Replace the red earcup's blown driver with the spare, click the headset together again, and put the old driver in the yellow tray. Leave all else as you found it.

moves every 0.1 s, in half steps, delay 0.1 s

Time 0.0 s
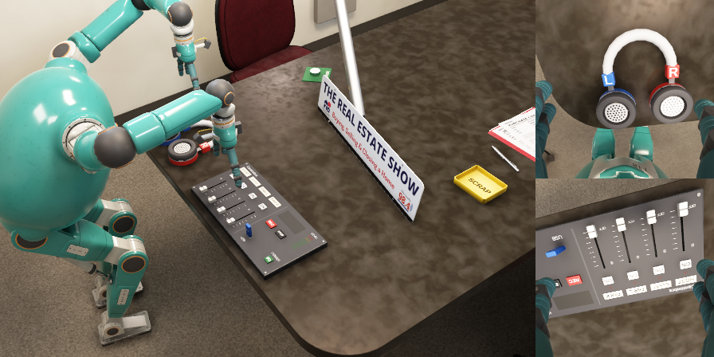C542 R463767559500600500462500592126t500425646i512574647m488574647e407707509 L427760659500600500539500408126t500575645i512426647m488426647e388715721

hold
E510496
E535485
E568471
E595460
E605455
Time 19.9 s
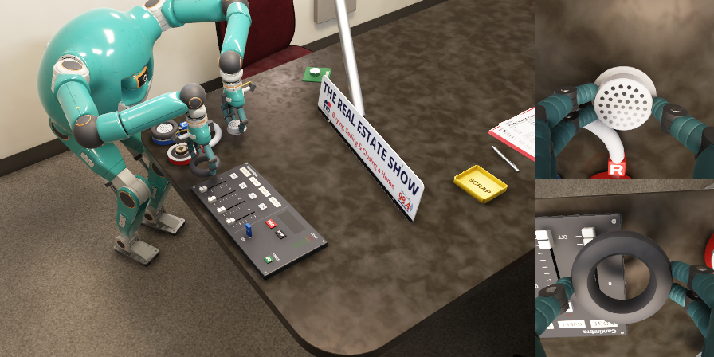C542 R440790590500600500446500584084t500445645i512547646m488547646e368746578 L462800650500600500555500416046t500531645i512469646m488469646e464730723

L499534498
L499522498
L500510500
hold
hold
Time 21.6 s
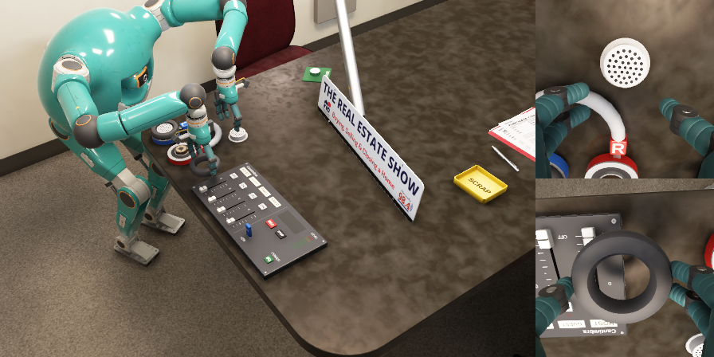C542 R440790590500600500446500584084t500445645i512547646m488547646e368746578 L454790645500600500555500416065t500542645i512459647m488459647e460725718

L415496453
L412502450
L411500448
L415500453
L423500459
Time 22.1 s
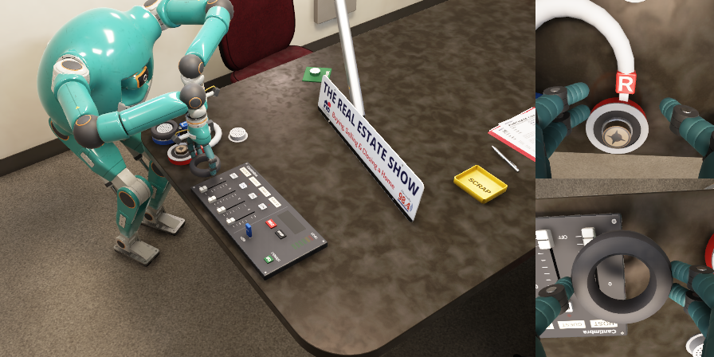C542 R440790590500600500446500584084t500445645i512547646m488547646e368746578 L430790631501600500555500416065t500542645i512459647m488459647e449724702

L438500467
L452502473
L469506482
L484508490
L495506497
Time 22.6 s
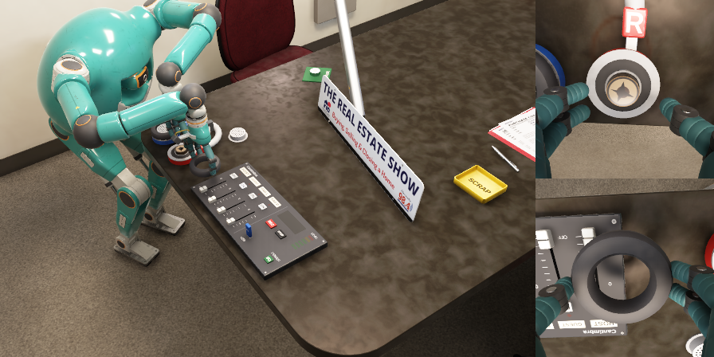C542 R440790590500600500446500584084t500445645i512547646m488547646e368746578 L419791625500600500555500416065t500542645i512459647m488459647e442725695

hold
hold
L500512500t500496501i500504500m500504500
L500524500t500495501i500505500m500505500
L500530500t500495500i500505500m500505500
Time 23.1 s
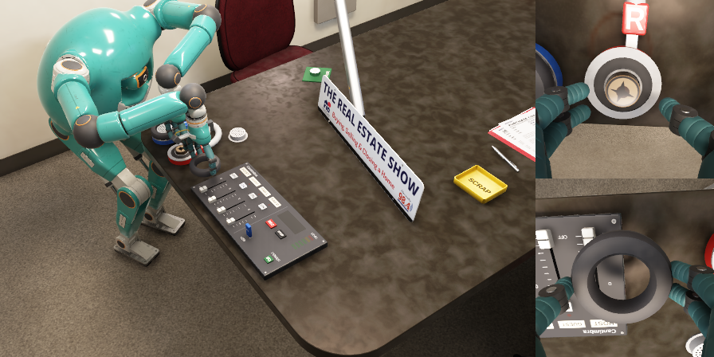C542 R440790590500600500446500584084t500445645i512547646m488547646e368746578 L419793625500600500555500416060t500539646i512462647m488462647e442726694

L500528500t500495500i500505500m500505500
L498526501t500495500i500505500m500505500
L498522501t500495500i500505500m500505500
L500512500t500495500i500505500m500505500
Lt500495500i500505500m500505500
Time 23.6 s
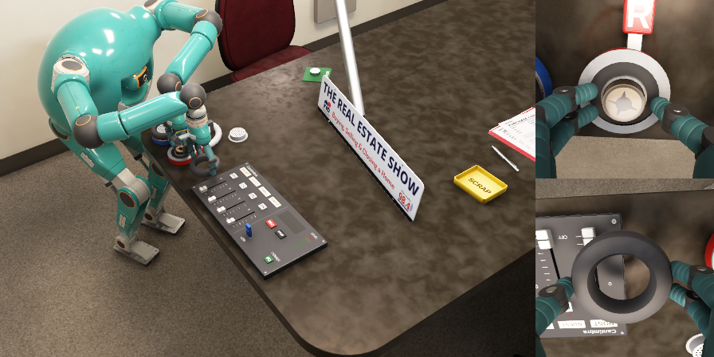C542 R440790590500600500446500584084t500445645i512547646m488547646e368746578 L418800625500600500555500416046t500532646i512469647m488468647e442729694

Lt500495500i500505500m500505500
Lt500495500i500505500m500505500
Lt500495500i500505500m500505500
Lt500495500i500505500m500505500
Lt500499500i500501500m500501500
Lt500493497i500505498m500505498
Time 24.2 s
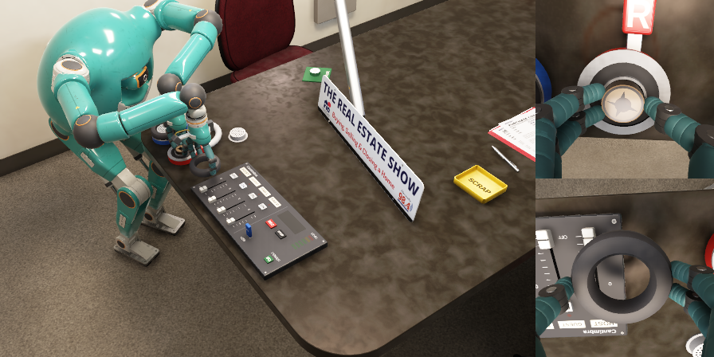C542 R440790590500600500446500584084t500445645i512547646m488547646e368746578 L418800625500600500555500416035t500526646i512474647m488474647e442729694

Lt500486495i500510497m500510497
L500498500t500482493i500514496m500514496
L500486500t500483494
L502470501
L506458506
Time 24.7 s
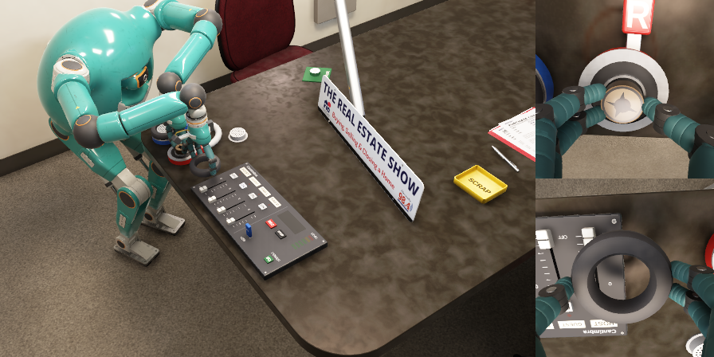C542 R440790590500600500446500584084t500445645i512547646m488547646e368746578 L419796625500600500555500416032t500524645i512475646m488475646e442728694

L512456511
L524470524
L539486538
L554496553
L565500564e549488566
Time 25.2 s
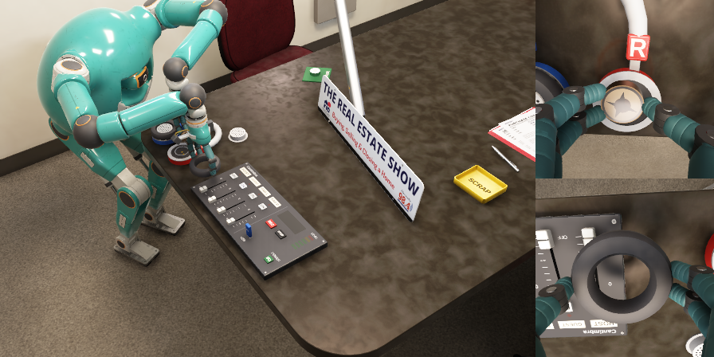C542 R440790590500600500446500584084t500445645i512547646m488547646e368746578 L427789633500600500555499416032t500524645i512475646m488475646e450723704

L571500568
L571498570
L573500570
L573502570
L572500572
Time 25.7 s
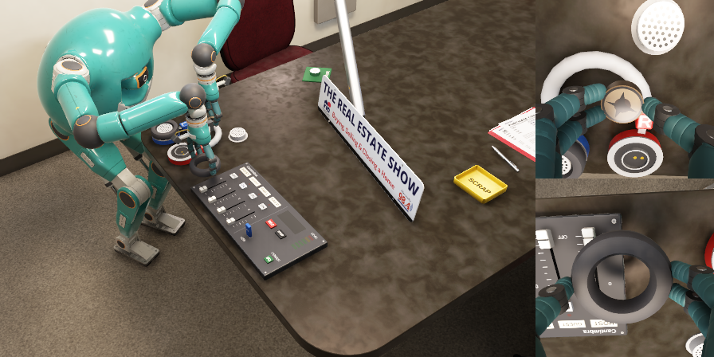C542 R440790590500600500446500584084t500445645i512547646m488547646e368746578 L449790655500600499555499416032t500524645i512475646m488475646e462722725

L572500570
L568500567e518496572
L565500562
L556504554
L547516546
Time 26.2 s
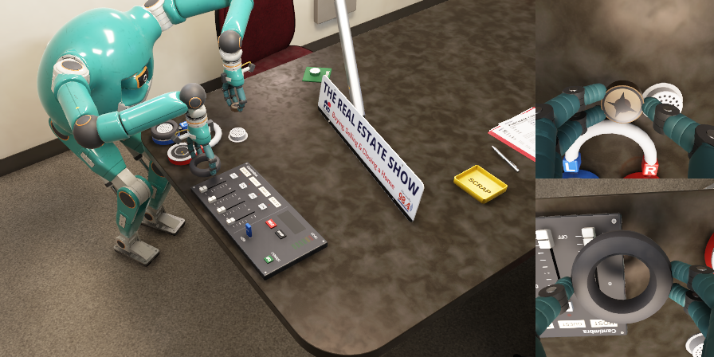C542 R440790590500600500446500584084t500445645i512547646m488547646e368746578 L465790671500600500555500416032t500524645i512475646m488475646e467723744

L532536530
L517552516
L506554506
L501546502
L500532500
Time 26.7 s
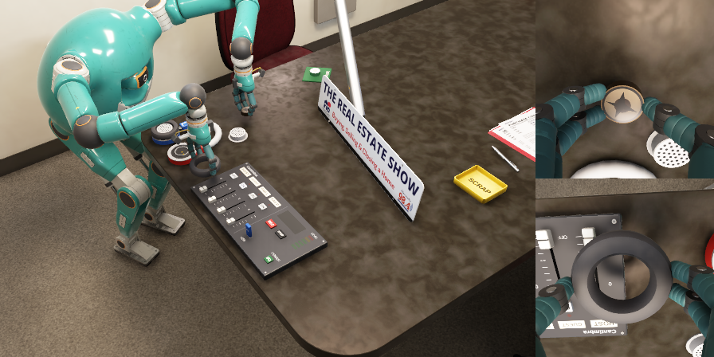C542 R440790590500600500446500584084t500445645i512547646m488547646e368746578 L470802675500600500555500416032t500524645i512475646m488475646e469729748

L500520500
L499510498
hold
L500500500
hold
Lt500488496i500510497m500510497
L500500500t500496499i500504499m500504499
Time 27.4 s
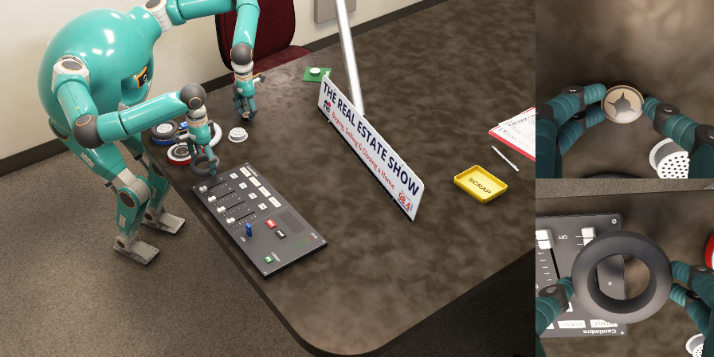C542 R440790590500600500446500584084t500445645i512547646m488547646e368746578 L470805675500600500555500416032t500524645i512475646m488475646e470731748

Lt500501500i500499500m500499500
L500502500t500502500i500498500m500498500
L500498500t500503500i500497500m500497500
L500484500t500504500i500496500m500496500
L502466501t500512500i500489500m500489500
